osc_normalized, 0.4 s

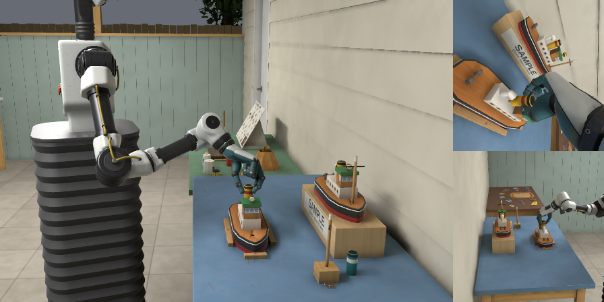R 408 -464 137, -7 -42 -91, 96 -27 5, 20, tips 15 30 124, 24 64 125, 6 64 125, -10 42 56, -22 42 51. Base. Camera -97 -1679 577, 33 91 -24, 94 -34 1

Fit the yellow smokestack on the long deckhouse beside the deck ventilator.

[-0.001, 0.003, -0.036, 0.000, 0.000, 0.000, 0.90, 0.000, 0.000, 0.000, 0.000, 0.000, 0.000, 0.000, 0.000, 0.000, 0.000, 0.000, 0.000, 0.000, 0.000, 0.000, 0.000, 0.000, 0.000]
